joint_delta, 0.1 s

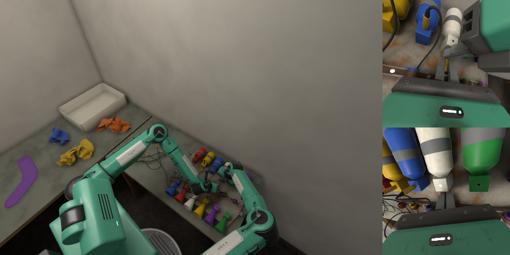R joints 98 19 -127 75 -53 49 30, 675 -70 32, -4 31 -95, 14 -94 -31, 2. L joints 97 2 -127 96 38 -59 -40, 640 -70 34, 71 -11 -70, 16 -94 31, 10. Torso joints 625. Base. Camera 154 -285 1145, 48 44 -76, 69 -73 1

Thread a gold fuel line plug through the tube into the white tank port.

R499501501499501501499520 L500500500500501500500490 B500500500
